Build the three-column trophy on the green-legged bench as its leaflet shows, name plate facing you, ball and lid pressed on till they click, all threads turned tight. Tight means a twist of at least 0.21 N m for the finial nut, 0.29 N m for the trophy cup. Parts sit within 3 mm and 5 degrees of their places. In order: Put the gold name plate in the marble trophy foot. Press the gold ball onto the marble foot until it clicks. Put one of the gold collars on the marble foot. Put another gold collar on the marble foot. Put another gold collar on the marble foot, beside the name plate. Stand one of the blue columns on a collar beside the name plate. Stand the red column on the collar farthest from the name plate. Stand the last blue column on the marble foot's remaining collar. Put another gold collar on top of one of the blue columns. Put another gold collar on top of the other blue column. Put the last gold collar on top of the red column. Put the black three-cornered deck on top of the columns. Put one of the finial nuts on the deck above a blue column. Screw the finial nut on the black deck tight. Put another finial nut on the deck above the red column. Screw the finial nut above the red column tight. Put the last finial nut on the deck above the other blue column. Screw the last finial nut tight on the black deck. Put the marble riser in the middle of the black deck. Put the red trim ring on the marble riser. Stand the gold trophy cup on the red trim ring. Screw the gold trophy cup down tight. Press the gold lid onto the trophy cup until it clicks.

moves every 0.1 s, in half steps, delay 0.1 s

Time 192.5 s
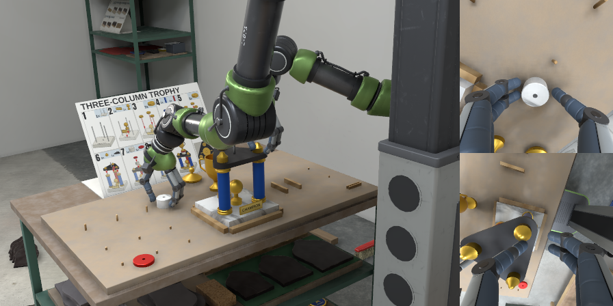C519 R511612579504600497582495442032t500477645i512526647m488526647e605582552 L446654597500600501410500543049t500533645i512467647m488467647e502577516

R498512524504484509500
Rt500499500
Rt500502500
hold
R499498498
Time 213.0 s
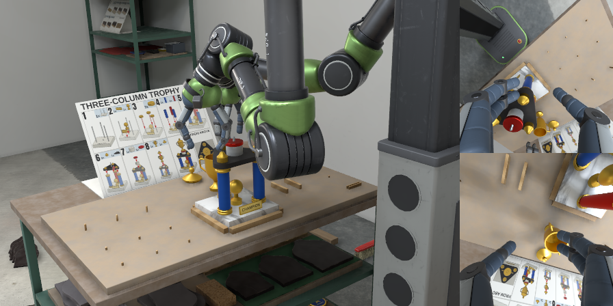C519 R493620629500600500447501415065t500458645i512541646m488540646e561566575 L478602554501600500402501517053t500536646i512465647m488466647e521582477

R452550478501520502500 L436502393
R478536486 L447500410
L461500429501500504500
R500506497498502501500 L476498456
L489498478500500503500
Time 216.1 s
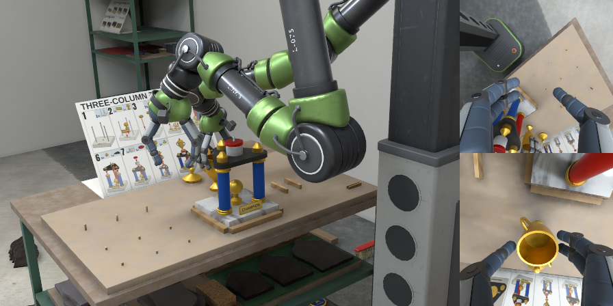C519 R482637624500600500435500424065t500458645i512541646m488540646e546554578 L464603532500600500402500518053t500536646i512465647m488466647e535579469

hold
Rt500504500i500496500m500496500
Rt500505500i500495500m500495500
Rt500505500m500495500
Rt500505500i500495500m500495500
Rt500505500i500495500m500495500
Rt500505500i500495500m500495500
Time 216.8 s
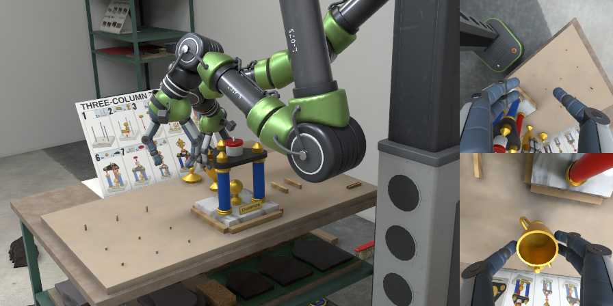C519 R482637625500600500435500424054t500464645i512535646m488535647e546554578 L464603532500600500402500518053t500536646i512465647m488466647e535579469

Rt500503500i500498500m500498500
Rt500509498i500494499m500494499
Rt500515496i500490498m500489498
Rt500516496i500488498m500488498
R502494499i500487498m500486498
R503480498500498500500m500486497
R505462494500494500500
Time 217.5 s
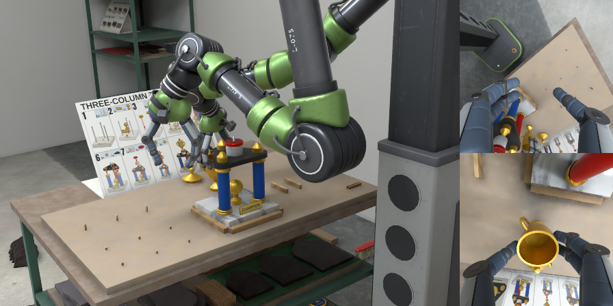C519 R482637625500600500435500424051t500467645i512534646m488534647e546554578 L464603532500600500402500518053t500536646i512465647m488466647e535579469

R512442486500484500500t500515497
R518428477500472500500
R527422469502460499500
R529418465502454499500
R531418461502450499500
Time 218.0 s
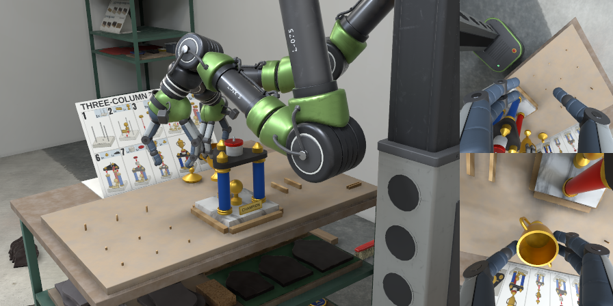C519 R484627622500600500445500417050t500467645i512534646m488534647e554562574 L464603532500600500402500518053t500536646i512465647m488466647e535579469

R531418461502450499500
R531420461500450497500
R531420461500450497500
R529422462500450497500
R529422462502448499500
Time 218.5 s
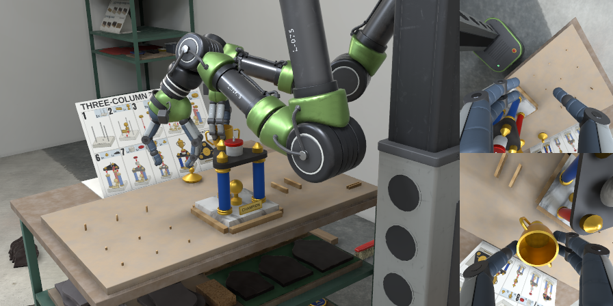C519 R489611614501600501476502403050t500467645i512534646m488534647e564570567 L464603532500600500402500518053t500536646i512465647m488466647e535579469

R528422460502448499500
R528422457502448499500
R526424454500450500500
R524426448500450500500
R520432442499450498500
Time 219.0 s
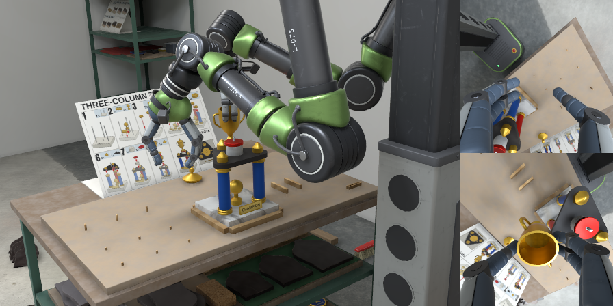C519 R494596607501600503510503401050t500467645i512534646m488534647e571574563 L464603532500600500402500518053t500536646i512465647m488466647e535579469

R515436435499450498500
R509442430497450500500
R507446424497450500500
R506454422496450501500
R504464423496454501500
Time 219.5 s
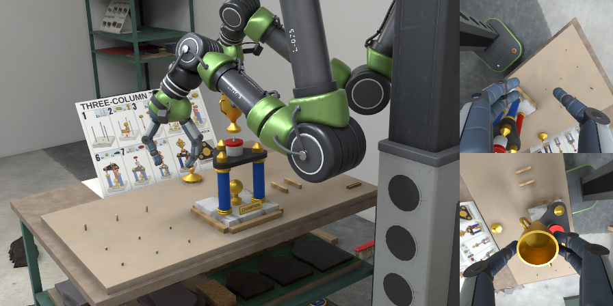C519 R496584594500600502542502409050t500467645i512534646m488534647e574576560 L464603532500600500402500518053t500536646i512465647m488466647e535579469

R503488436496462501500
R503508453498472501500
R503516473
hold
hold
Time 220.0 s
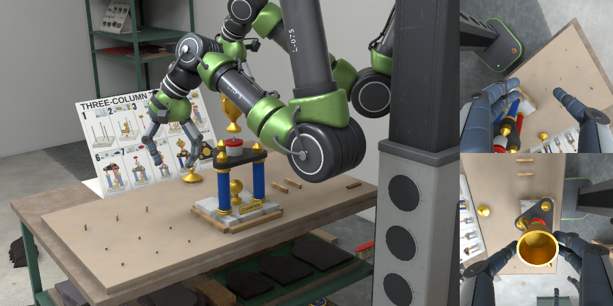C519 R496582583500600501563501422050t500467645i512534646m488534647e576577557 L464603532500600500402500518053t500536646i512465647m488466647e535579469

hold
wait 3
R502500499
R502504499497500500500
R499508498
R502512499
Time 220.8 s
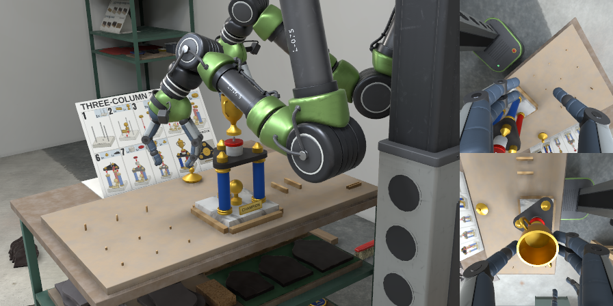C519 R496583582500600501564501423050t500467645i512534646m488534647e577577557 L464603532500600500402500518053t500536646i512465647m488466647e535579469

R502514499
R502514499
R502514499
R502514499
hold
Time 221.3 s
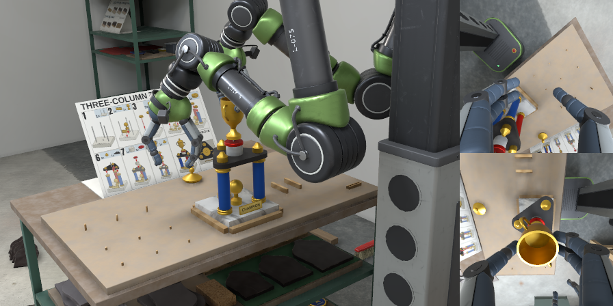C519 R496586582500600499564500423050t500467645i512534646m488534647e578577557 L464603532500600500402500518053t500536646i512465647m488466647e535579469

R504506499
hold
hold
R502498499
hold
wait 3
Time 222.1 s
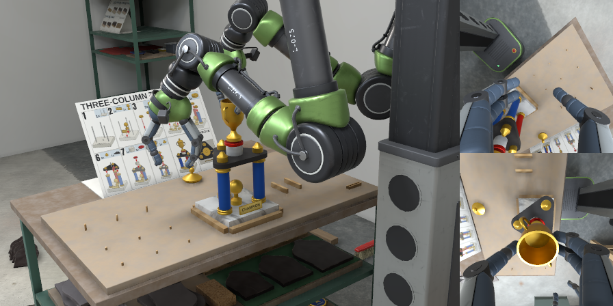C519 R496587582500600499564500423052t500466645i512535647m488535647e579578557 L464603532500600500402500518053t500536646i512465647m488466647e535579469

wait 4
Rt500507499i500493499m500493499
Rt500499500i500499500m500499500
Rt500499500i500501500m500501500
Rt500498500i500503500m500503500
Rt500497500i500504500m500504500
Rt500491500i500508500m500508500
Rt500484500i500515500m500515500
Rt500484500i500514500m500514500
hold
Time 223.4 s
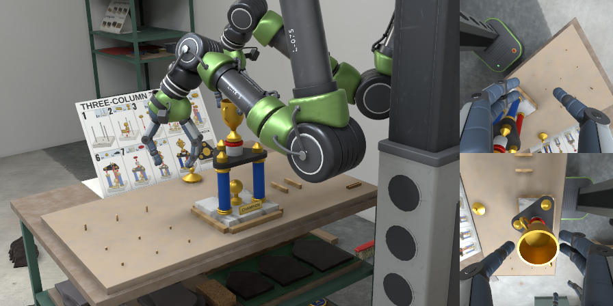C519 R495587582500600499564500423077t500453645i512547647m488547647e578578557 L464603532500600500402500518053t500536646i512465647m488466647e535579469

hold
hold
hold
R523500501
R561500503
R594498497503498500500
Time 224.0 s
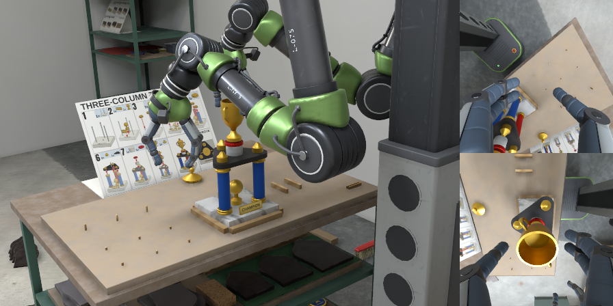C519 R497587582500600499564500423090t500446645i512553647m488553647e579578557 L464603532500600500402500518053t500536646i512465647m488466647e535579469

R609498483
R598498459500496500500
R577500432500496500500
R544500414t500501501
R507500404t500502501
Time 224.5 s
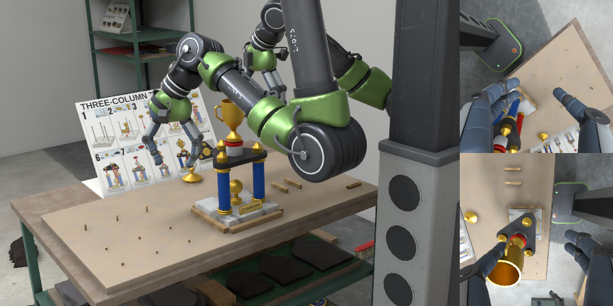C519 R514587576499600500565501424092t500444645i512553647m488553647e594581554 L464603532500600500402500518053t500536646i512465647m488466647e535579469

R470498411499498498500
R439498426499496498500
R417500456t500502500
R405500492
R411500530500496500500
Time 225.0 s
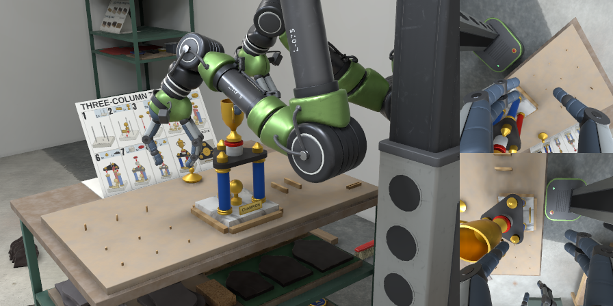C519 R506587562500600500566500425089t500447646i512553647m488553647e590581551 L464603532500600500402500518053t500536646i512465647m488466647e535579469

R428498561
R458498585t500498500
R493498596500496503500
R532498593
R565498577t500497499
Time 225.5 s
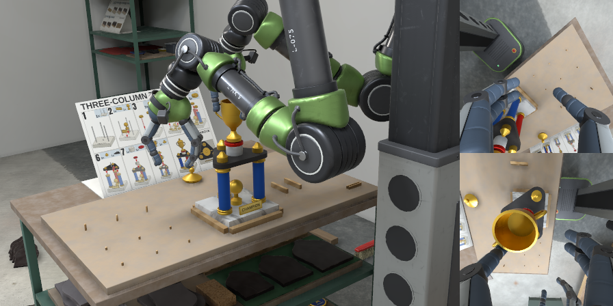C519 R495587574500600500568500427088t500448646i512553647m488553647e579578554 L464603532500600500402500518053t500536646i512465647m488466647e535579469

R588498547500498500500
R601498514
R597498477502498499500t500499500
R582500443500498500500
R553500420500496500500
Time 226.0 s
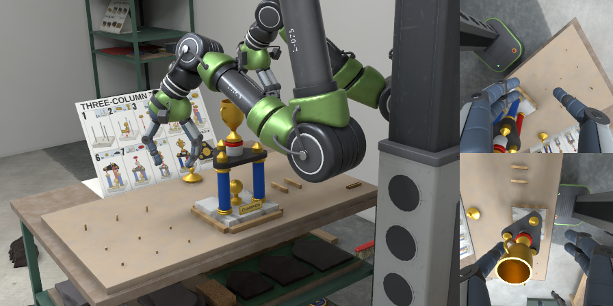C519 R511587580500600500569500428092t500444645i512553647m488553647e591581555 L464603532500600500402500518053t500536646i512465647m488466647e535579469

R520500404t500502501
R482500407
R447498420500498500500t500503501
R421498448500496500500t500503500
R407500481
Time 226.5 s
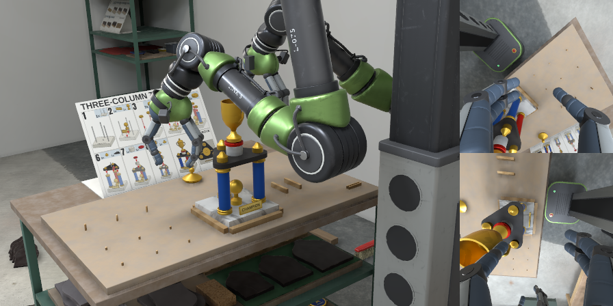C519 R511587564499600500570501429090t500446646i512553647m488553647e595581552 L464603532500600500402500518053t500536646i512465647m488466647e535579469

R407500518
R421500552500496500500
R448498579
R485498595t500498500
R522498595498498501500
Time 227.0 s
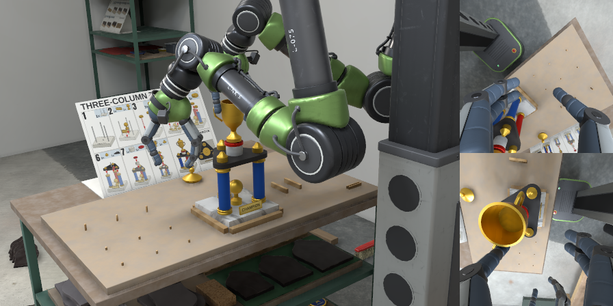C519 R496587570500600500572500431088t500448646i512553647m488553647e581578553 L464603532500600500402500518053t500536646i512465647m488466647e535579469

R556498585500498500500t500497499
R582498556501496502500t500497499
R598498523
R598498486
R588498451500498500500
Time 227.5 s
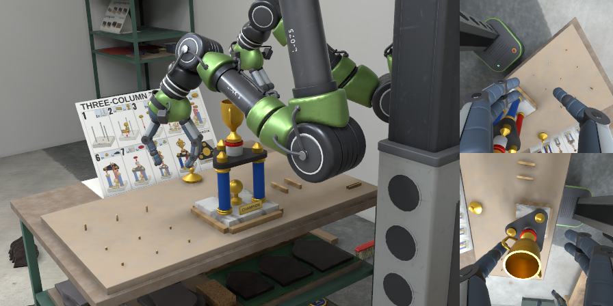C519 R507587583500600500574500432091t500444645i512553647m488553647e588580556 L464603532500600500402500518053t500536646i512465647m488466647e535579469

R561500424
R529500407499496498500t500501501
R491500405t500502501
R456500416t500503501
R427500439500496500500t500503501
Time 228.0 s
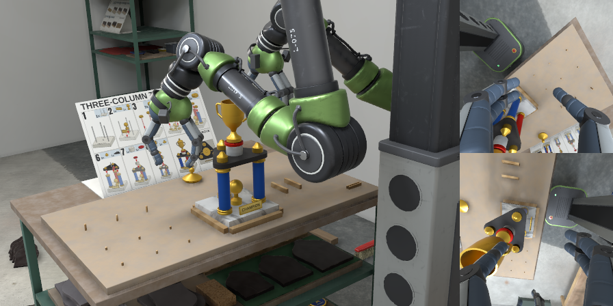C519 R515587568500600500575501433091t500445645i512553647m488553647e598582553 L464603532500600500402500518053t500536646i512465647m488466647e535579469

R410498471
R407498508t500501500
R416498544
R441498572498496501500
R473498593t500497499
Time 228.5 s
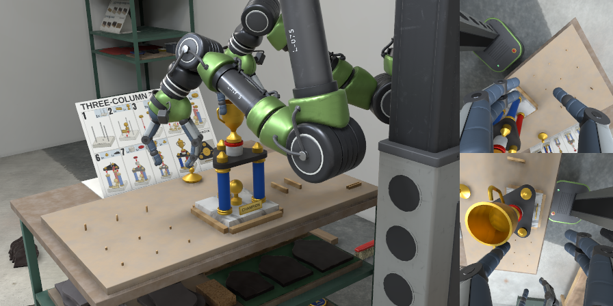C519 R499587566500600500576500435087t500449646i512553647m488553647e585579552 L464603532500600500402500518053t500536646i512465647m488466647e535579469

R510498596
R547500589501498502500t500496499
R576500564501498502500
R596498534
R600498495500496500500t500499500
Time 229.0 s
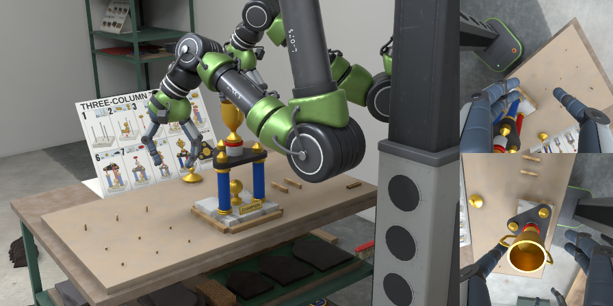C519 R505587583499600500577500436091t500445645i512553647m488553647e588580556 L464603532500600500402500518053t500536646i512465647m488466647e535579469

R592498461
R569500431
R539500410502498499500t500502501
R503500404t500503501
R467500410500496500500
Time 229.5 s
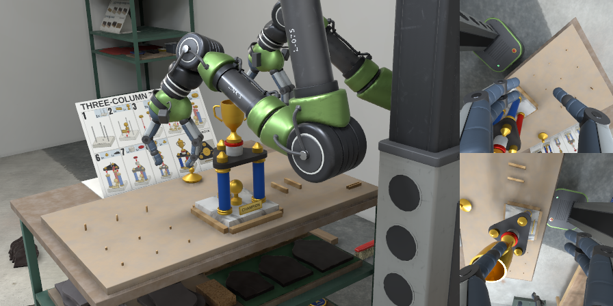C519 R517587574500600501578501438092t500444645i512553647m488553647e599582553 L464603532500600500402500518053t500536646i512465647m488466647e535579469

R434500432
R413498461t500502500
R406498499499496498500
R411498534
R433498565500496500500
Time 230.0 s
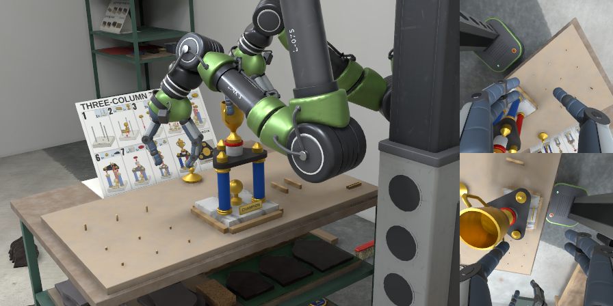C519 R503587564500600500579500439088t500447646i512553647m488553647e590581552 L464603532500600500402500518053t500536646i512465647m488466647e535579469

R463498588
R500498596500496503500t500498500
R537498592
R569498571t500497500
R590498543501498502500
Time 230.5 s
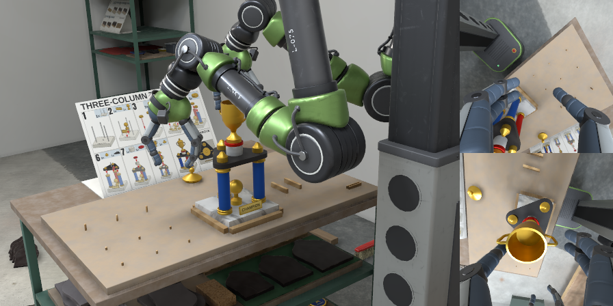C519 R499587580500600500581500441089t500447646i512553647m488553647e583579556 L464603532500600500402500518053t500536646i512465647m488466647e535579469

R597498512
R590500485502498499500
R569500470502498499500
R547500466t500502500
R527500473
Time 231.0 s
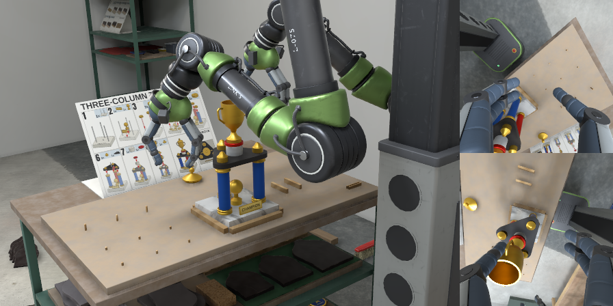C519 R515587581500600501582501442093t500443645i512553647m488553647e597582555 L464603532500600500402500518053t500536646i512465647m488466647e535579469

R516500481t500504500
R506498498
R495498521500496500500t500505500
R480498537500494500500t500506500
R463498544498494501500t500504500
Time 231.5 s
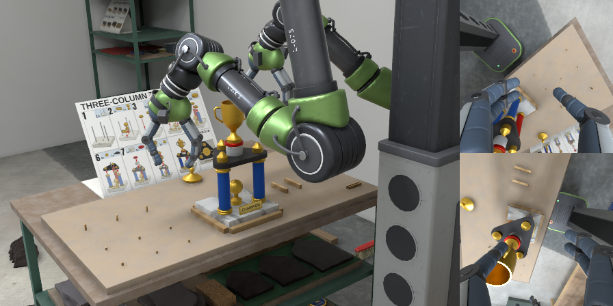C519 R517587580500600501582500443090t500446645i512553647m488553647e600582554 L464603532500600500402500518053t500536646i512465647m488466647e535579469

R461498538500494500500t500500501
Rt500498500
R487500512500498500500t500498500
R497500502
hold
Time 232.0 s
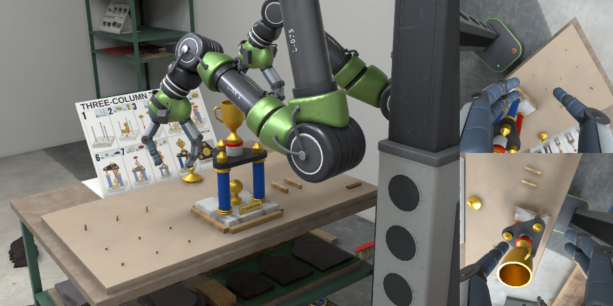C519 R511587586500600500584500446090t500446645i512553647m488553647e593581556 L464603532500600500402500518053t500536646i512465647m488466647e535579469

R503498498
hold
hold
R481498501500498500500
R461498504500496500500
R442498498500494500500
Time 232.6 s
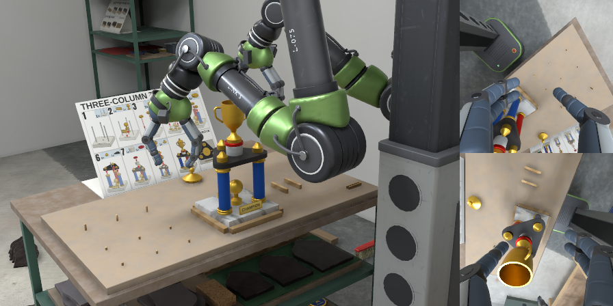C519 R511587586500600500584500446090t500446645i512553647m488553647e593581556 L464603532500600500402500518053t500536646i512465647m488466647e535579469

R436500490500494500500
R437502474501494502500
R444506466501494502500
R461504469
R480502480
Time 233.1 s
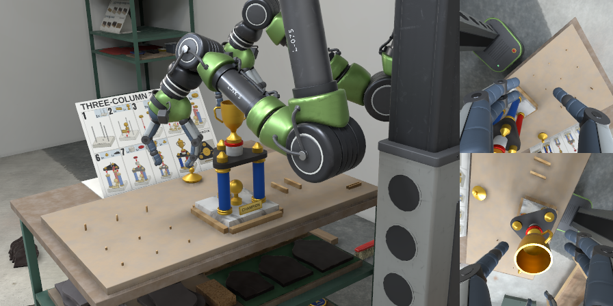C519 R499587584500600500586500449090t500446645i512553647m488553647e584579558 L464603532500600500402500518053t500536646i512465647m488466647e535579469

hold
hold
hold
Rt500505500i500496500m500496500
Ri500495500m500495500
Rt500505500i500495500
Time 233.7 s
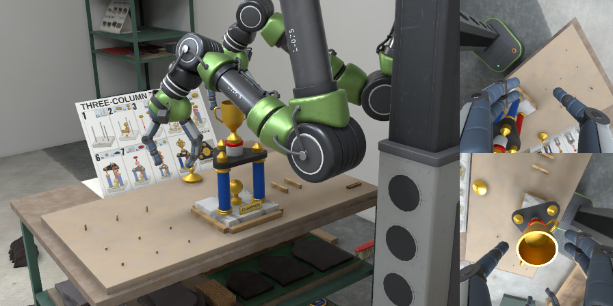C519 R496588582500600500587500450088t500447645i512552647m488552647e582579557 L464603532500600500402500518053t500536646i512465647m488466647e535579469

Rt500505500i500495500m500495500
Rt500505500i500495500m500495500
Rt500505500i500495500m500495500
Rt500505500i500495500m500495500
Rt500505500i500495500m500495500
